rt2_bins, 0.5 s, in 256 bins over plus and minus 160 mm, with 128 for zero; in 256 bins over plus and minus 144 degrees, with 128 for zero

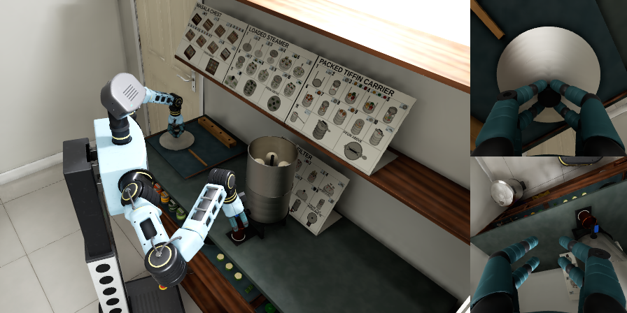R 383 -310 333, 29 0 -96, 1 100 0, 30, tips 19 -23 131, 19 23 131, -19 23 131, -19 -23 131. L 369 652 63, 0 0 -100, -94 34 0, 3, tips 20 10 128, 19 -10 130, -19 -13 130, -19 15 131. Base. Camera 33 -1117 1317, 29 73 -62, 94 -34 5

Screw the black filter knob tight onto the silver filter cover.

0 128 128 128 128 128 128 186 128 128 128 128 128 128 128 128 128 128 128 128 129 128 129 128 128 128 255 128 128 128 128 128 128 128 128 128 128 128 128 128 128 128
